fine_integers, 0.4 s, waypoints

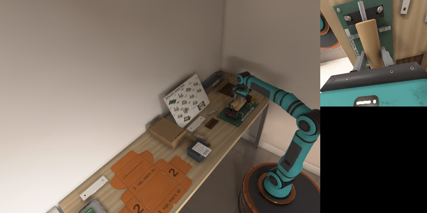R 456 -358 131, 8 -2 -100, 94 -32 8, 41. Base. Camera 349 1047 1269, 39 -66 -64, -90 -41 -13
45645,-35760,13067,25038,17869,798,4133,0,0,0

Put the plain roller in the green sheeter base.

45583,-35776,12678,25019,17854,756,3240,-2,3,1
